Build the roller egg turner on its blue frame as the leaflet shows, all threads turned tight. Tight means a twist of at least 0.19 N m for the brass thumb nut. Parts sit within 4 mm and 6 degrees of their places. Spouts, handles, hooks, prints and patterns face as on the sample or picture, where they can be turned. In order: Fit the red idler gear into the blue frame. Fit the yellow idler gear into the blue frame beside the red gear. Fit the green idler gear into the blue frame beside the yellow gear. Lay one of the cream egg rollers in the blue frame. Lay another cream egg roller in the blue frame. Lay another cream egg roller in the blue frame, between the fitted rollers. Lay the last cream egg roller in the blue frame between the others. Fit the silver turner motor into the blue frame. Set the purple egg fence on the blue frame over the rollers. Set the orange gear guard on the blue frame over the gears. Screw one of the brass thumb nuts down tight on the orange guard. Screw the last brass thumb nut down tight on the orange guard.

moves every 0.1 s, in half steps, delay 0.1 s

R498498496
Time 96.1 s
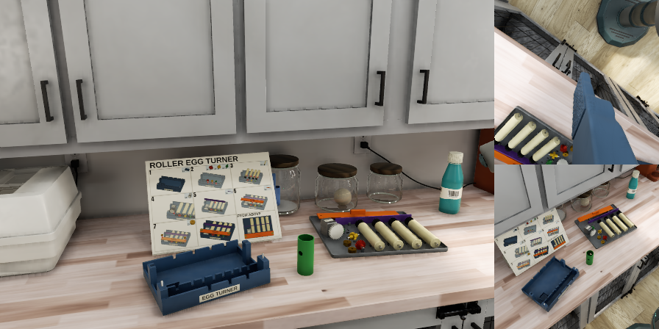C515 R671595467501600501415501448090e630484393

B502497500
B509489500
B518479500
B526468500
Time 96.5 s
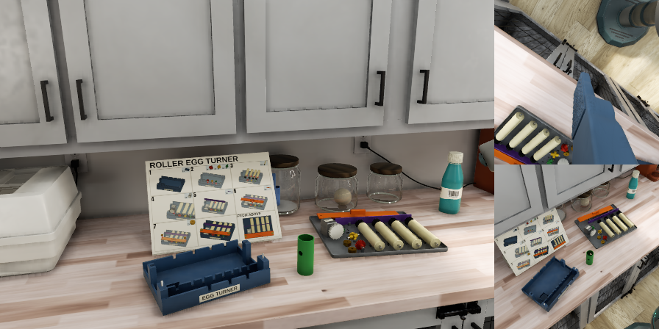C515 R672594470501600501415501448090e632484398

B532459500
B537453500
R502498499 B541450499
B541450499
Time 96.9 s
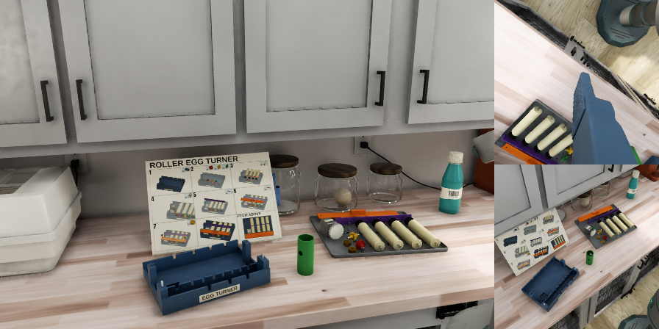C515 R681595494500600500415501448090e640485420

B539452500
B535456500
B530463500
B523472500
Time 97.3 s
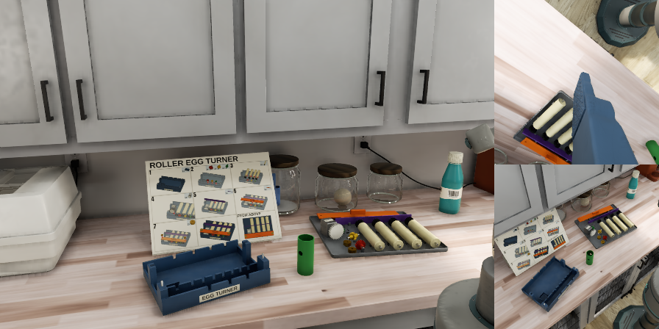C515 R689595516500600500415500448090e647484442

B514483500
hold
hold
hold
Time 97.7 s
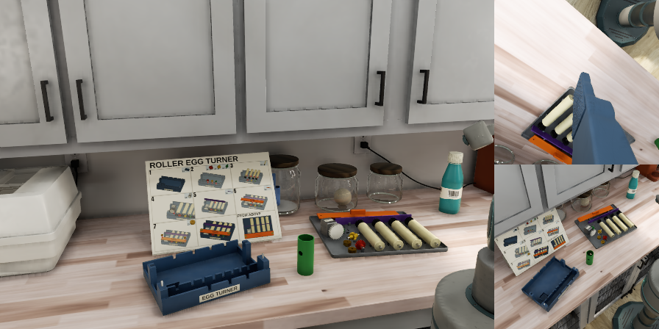C515 R690595521500600500415500448090e649484447

hold
hold
hold
hold
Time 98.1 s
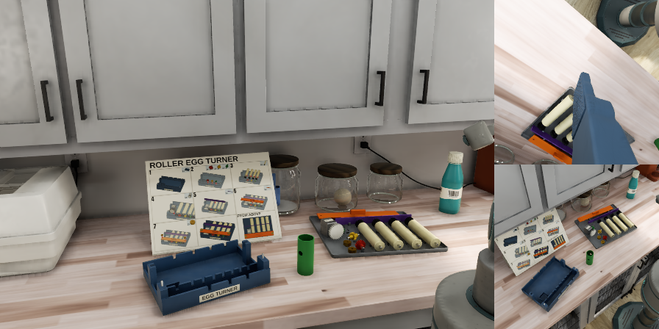C515 R691595521500600500415500448090e649484447

hold
R491502500503500501460
R482506504504502500460
R465514510511506499460
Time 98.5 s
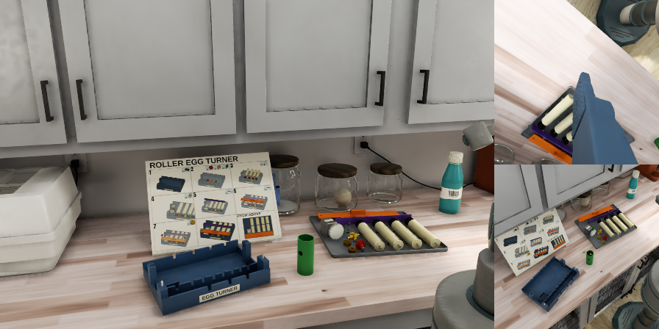C515 R689595521500600501414501448086e649484447

R447520515515508499461
R426530521521508501500
R413536527523510502500
R406540530526512503500
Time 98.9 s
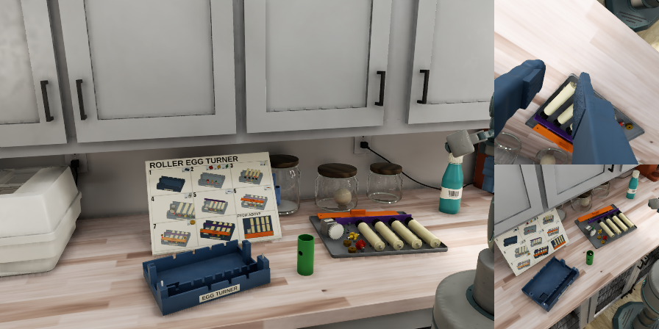C515 R677601526501599512412507453037e646483445

R402542532527514505500
R402542532525514506500
R402542532525512506500
R402542532523512507500
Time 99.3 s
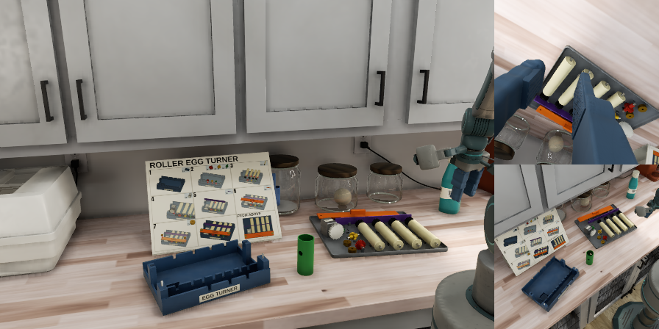C515 R655611534501595531407513465037e640483447

R401542530524510508500
R399540531524510508500
R401540530524510508500
R399538531522510509500
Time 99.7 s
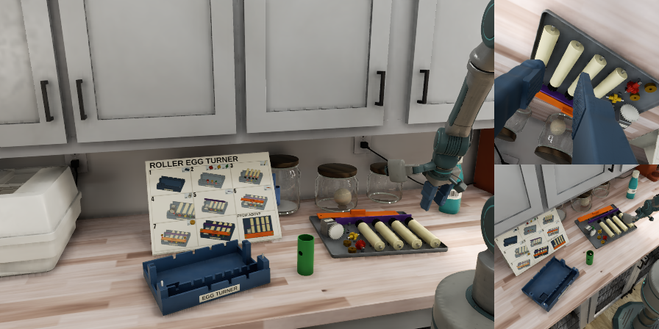C515 R635621541500589546404513475037e635486455

R396538533523510511500
R392536535524510513500
R392536535524508513500
R396538533524508513500
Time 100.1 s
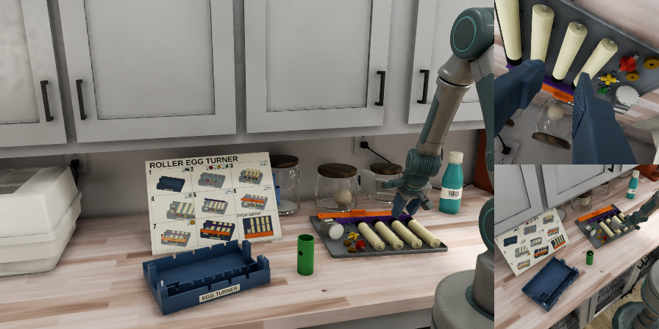C515 R615629549498580559402509484037e625492468

R400538533525508515500
R402540532525508515500
R409542529524506513500
R430548521518504509500
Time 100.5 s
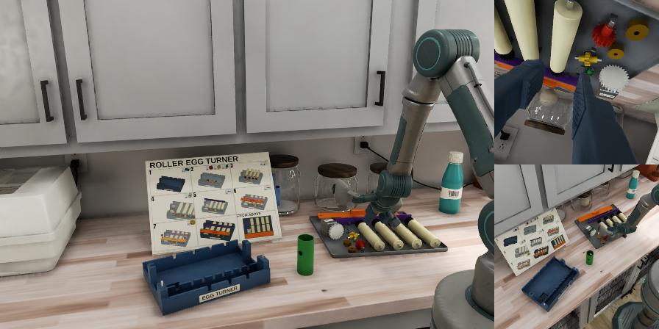C515 R595638556495569572400503491037e610503480

R455550513512502505500
R479542508508500503500
R492528502506500504500
R499512498
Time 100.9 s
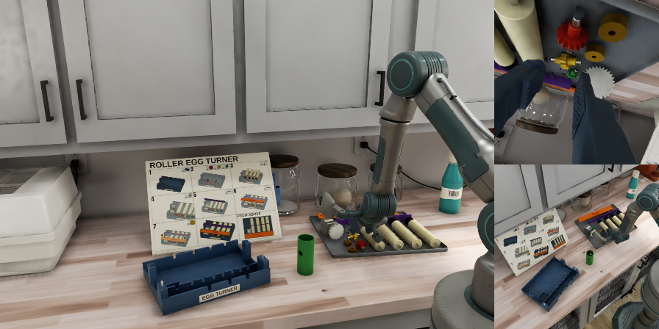C515 R589647558494564576400501492037e602513488

R501502497503500501500
hold
hold
hold
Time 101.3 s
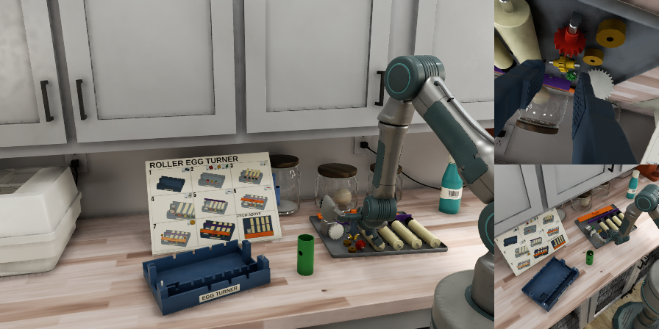C515 R589647558494564577400500492037e602513489

hold
R501496497
R503494496
hold
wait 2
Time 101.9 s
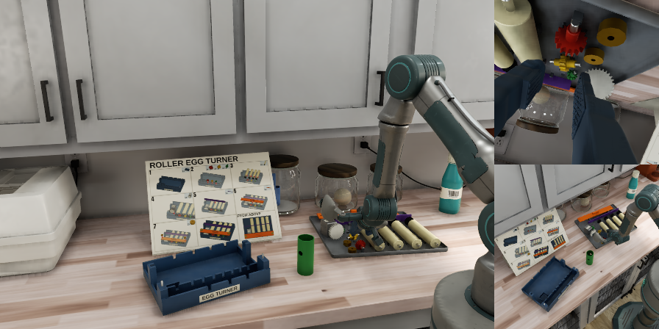C515 R589647558494564577400500492037e602513488

R501504497
R502510495
R504522494
R504528494
R504530494
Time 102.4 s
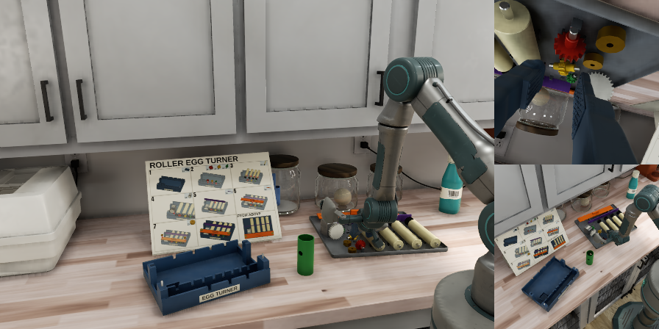C515 R589650558494564577400500492037e602515490

R503524496
R504516498
R504508498
R504502498
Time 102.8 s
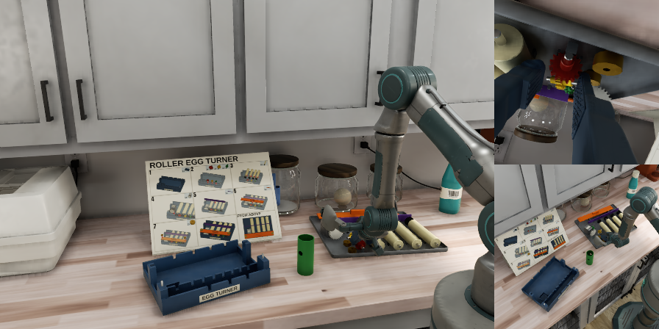C515 R590655557494564577400500492037e600520494

hold
hold
R501498497500498500463
hold
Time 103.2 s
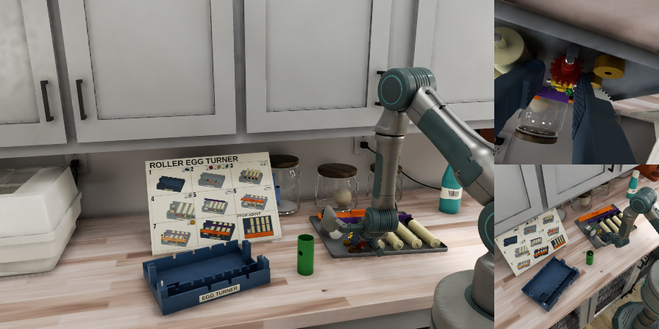C515 R590656557494564577400500492037e600520494

hold
hold
hold
hold
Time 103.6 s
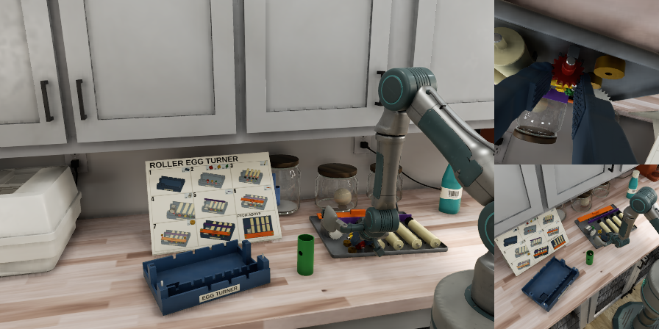C515 R590656557493564577400500491028e601521494

hold
hold
R501486497
R498474496
R492454493
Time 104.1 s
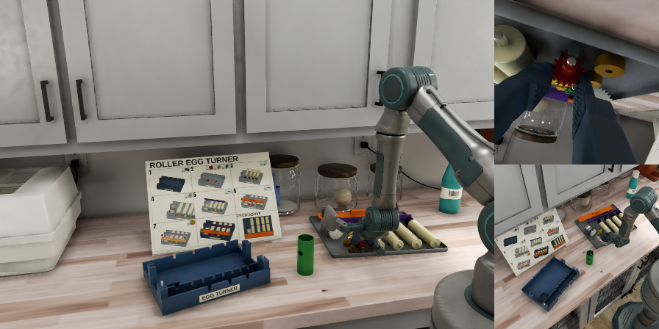C515 R590654557493564577400500491028e601519493

R480438485
R456432473498496501500
R434434461498494501500
R419440453500492500500
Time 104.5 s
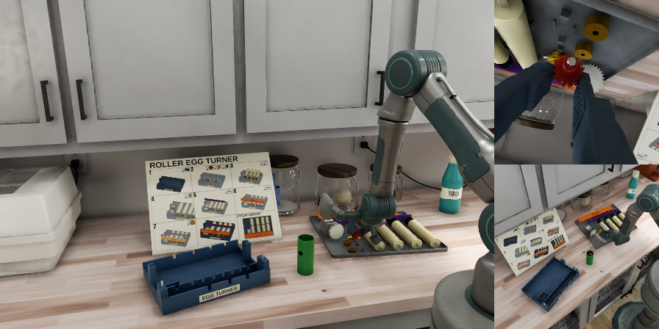C515 R582641553492564576401500489028e600508481

R411444450500492500500
R408448447500492500500
R408450447500490500500
R409454446500490500500
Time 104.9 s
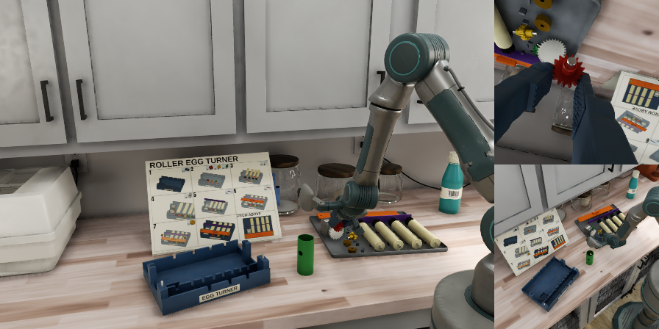C515 R565632544489564576401501485028e595502470

R408458447499490503500
R405462446499490503500
R404468444498490501500
R404474444500490500500
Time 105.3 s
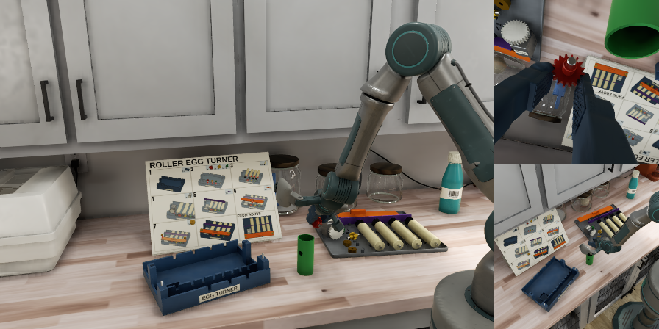C515 R545624533483564575402500478028e590497458

R402480445500490500500
R402486445501490502500
R401492444499490503500
R401500444499490503500
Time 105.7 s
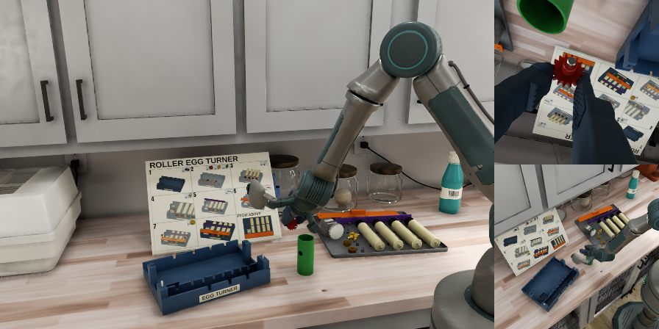C515 R522621520478564573404500471028e582499448

R401508444500490500500
R404514444500490500500
R404520444501490502500
R407524445501490502500
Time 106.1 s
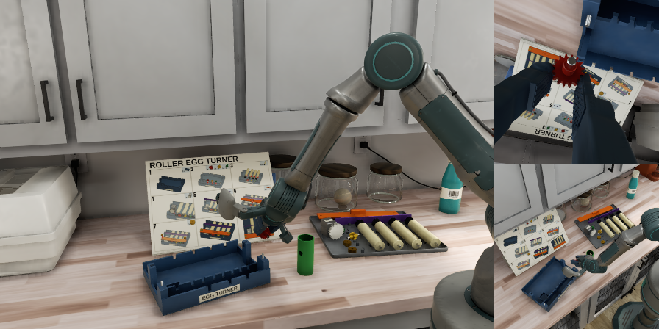C515 R503623511475565572406501466028e574503444

R408530447501490502500
R408534447499490503500
R409538446499490503500
R410538448501490502500
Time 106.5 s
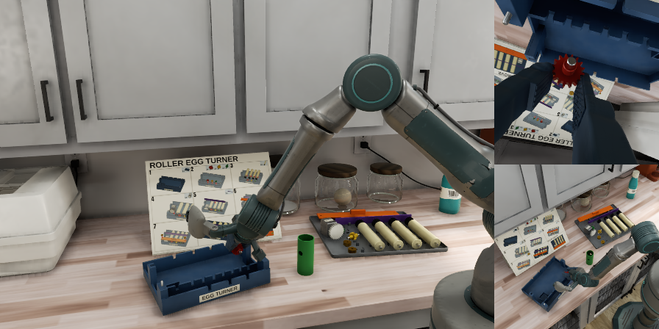C515 R483631500470564570408500461028e562512440

R416538450501490502500
R428538457501492502500
R444538467500494500500
R469532482498496501500
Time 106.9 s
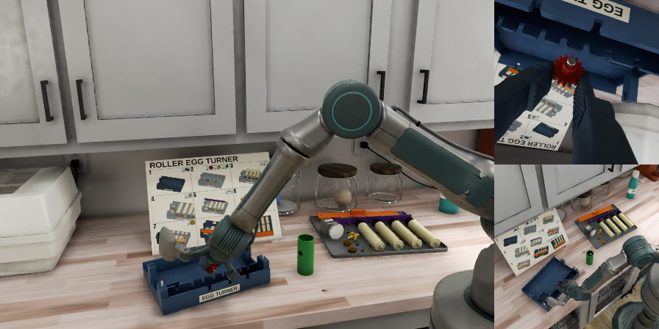C515 R465640490466564569410501456028e549527434

R489522492
R504510498
hold
hold
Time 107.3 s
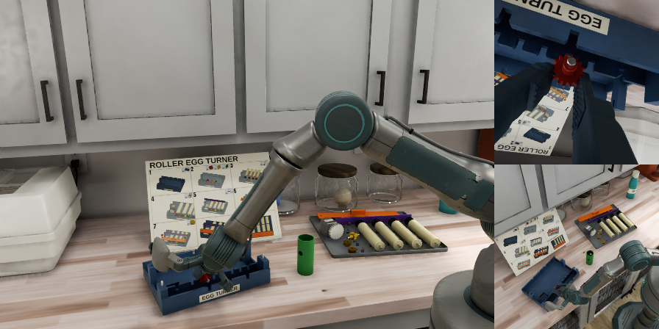C515 R463644489465564568411500454028e547529434

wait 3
R504496500
R505496502
hold
R504496500
hold
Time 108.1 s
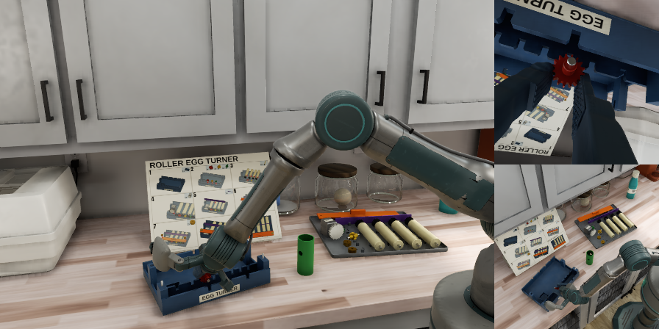C515 R463644489465564568411500454028e548529435

hold
R506502499503498501500
R506510499
R506516499
R504516498
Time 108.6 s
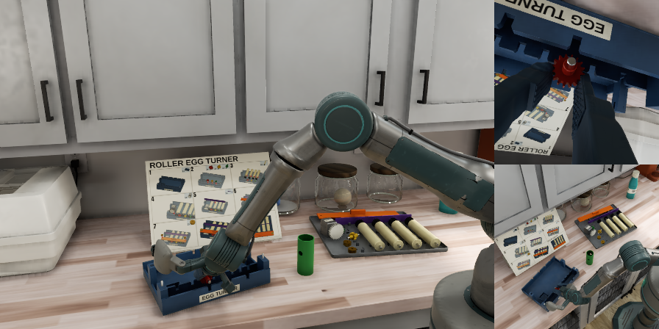C515 R464646489464563569411500454028e547531435

R504516498
R504514498
R503512501
R503510501
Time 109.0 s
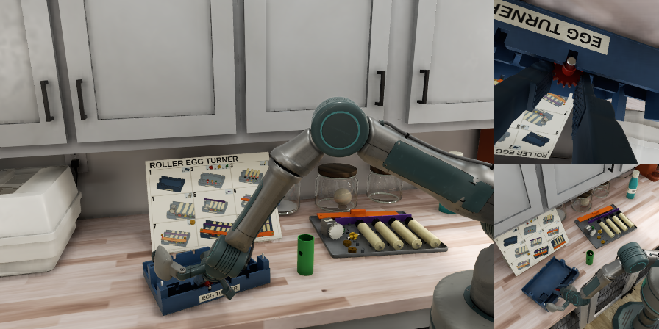C515 R464650489464563569411500454028e545533435

R504506498
R504500498
hold
hold
R502498499500500500510
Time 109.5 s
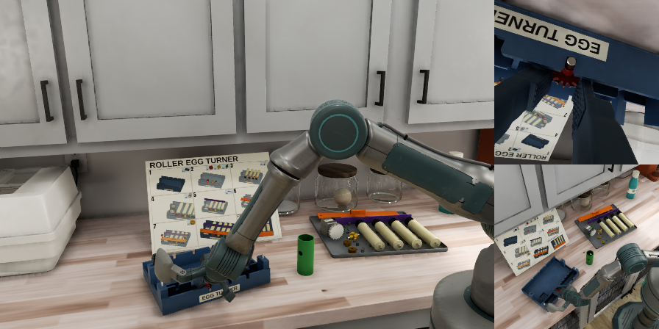C515 R464651489464563569411500454028e545534435

R504498498500500500505
hold
hold
R503496501
hold
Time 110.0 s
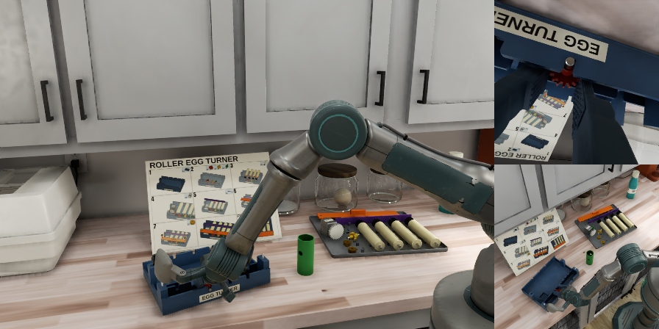C515 R464651489464563569411500454033e545534435

hold
R504486498
R504474498
R508454503
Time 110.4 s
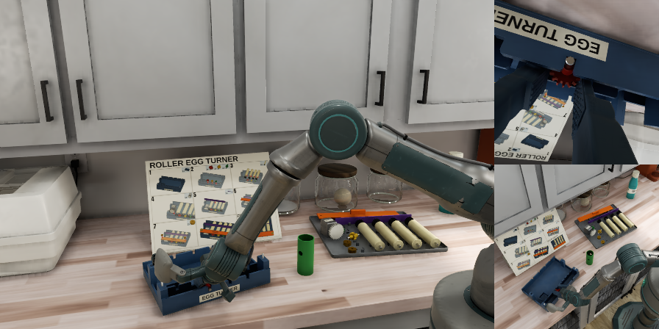C515 R463650489464563569411500454033e546533435

R519440511496504502500
R546438531492514502500
R573446549488522503500
R589454559487526504500
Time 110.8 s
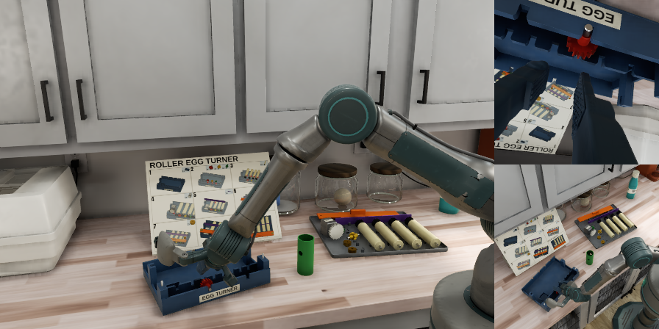C515 R470639493468566568409498459033e553522437

R592456562484528503500
R593458564486528503500
R593460564486530503497
R595462563487530502500
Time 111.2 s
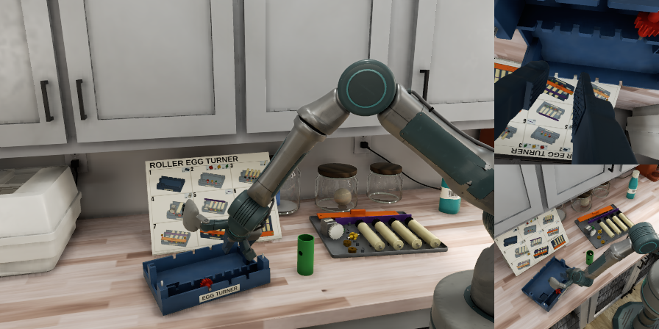C515 R488631506478572566403491478033e564511444

R598464564488532503500
R598470564490532503500
R599474565490532503500
R599480565489532501500
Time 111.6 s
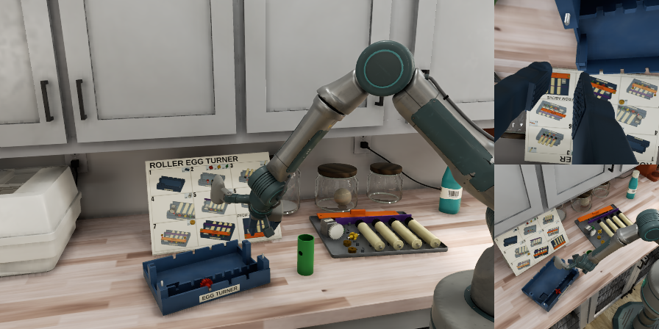C515 R508624519491577563401488500030e574504450

R599484565491534500500
R599492565494534501500
R599496565494534501500
R599504567494534501500
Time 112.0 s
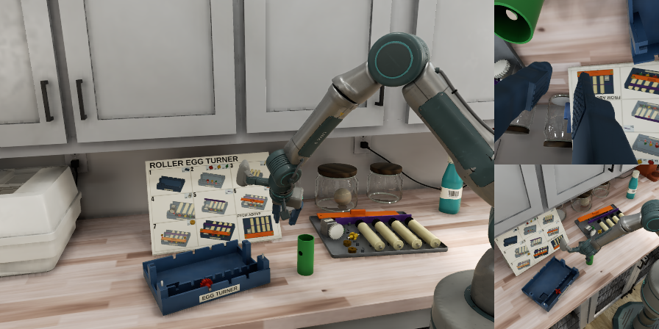C515 R528622532504581558404487525030e582502457

R599508567496534500500
R599516565496532500500
R598520564497532499500
R595526563497534499500
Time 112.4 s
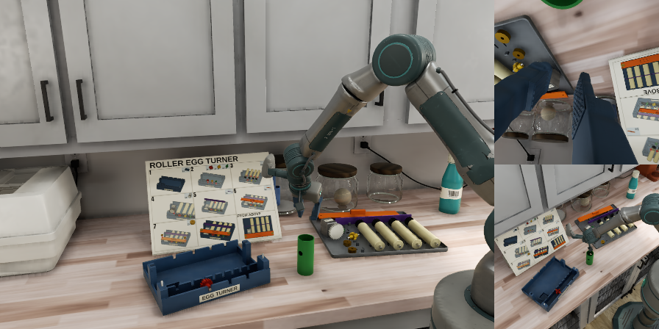C515 R548625546517584552413488547030e587504466

R595530563499534498500
R592532562501532497500
R593536559501530497500
R592538560501530497500
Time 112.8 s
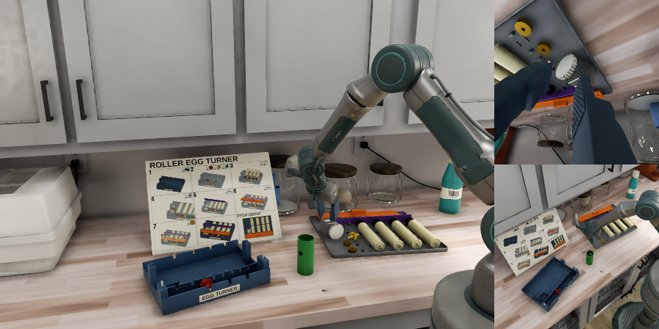C515 R565631557528584546424490564030e590508475

R592542560503532496500
R588544557503530496500
R582544554503528496500
R568544545504524498500
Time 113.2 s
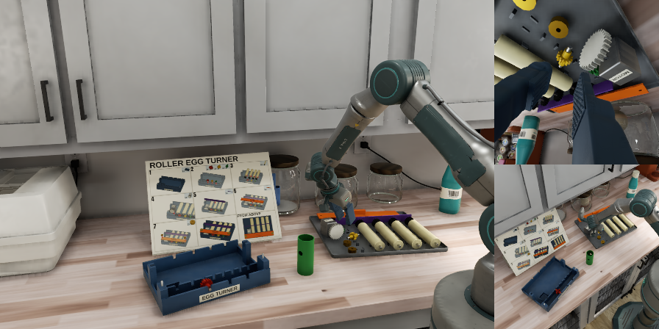C515 R586641571540583538442491581030e594519490

R551542531504518498500
R528536515
R509524505
R501512497502500499500
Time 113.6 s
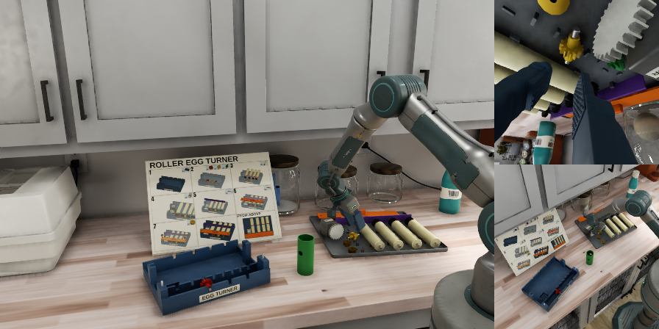C515 R595650577545583535451490587030e596526496

hold
hold
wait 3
R498498496
hold
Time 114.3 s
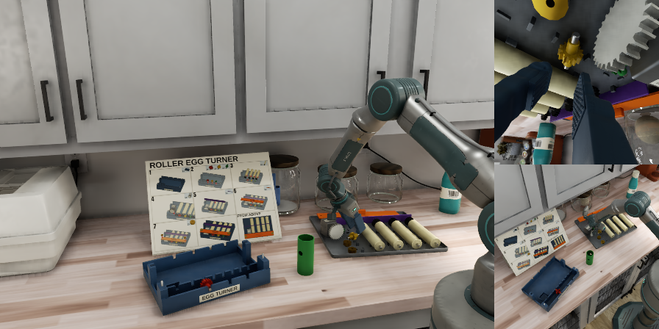C515 R595651577545582535451490587030e595527497

R498498496
hold
hold
R501504497
R501512497
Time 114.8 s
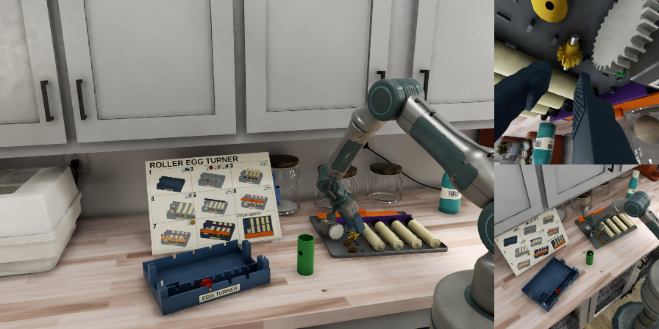C515 R595651577545582535451490587030e595527497

R501520497
R501524497
R502520495
R502512495
